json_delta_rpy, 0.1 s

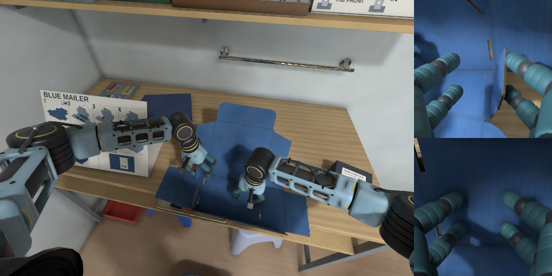R 443 -55 849, 5 0 -100, 1 100 0, 35, tips 19 -25 131, 19 26 131, -19 26 131, -19 -26 131. L 469 122 906, 0 -26 -96, 17 95 -26, 42, tips 19 29 131, 19 -30 131, -19 -29 131, -19 27 131. Base. Camera 124 20 1496, 64 15 -75, 24 -97 0

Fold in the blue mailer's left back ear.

{"right": {"position": {"x": 0.3, "y": -0.1, "z": -0.2}, "grip": 0.30}, "left": {"position": {"x": 1.4, "y": 2.1, "z": 0.1}, "rotation": {"roll": -0.3, "pitch": -0.6, "yaw": -0.9}, "grip": 0.44, "thumb": {"thumb_x": 0.6, "thumb_y": -2.6, "thumb_z": -0.3}, "ring": {"ring_x": 0.0, "ring_y": 1.8, "ring_z": 0.0}}}
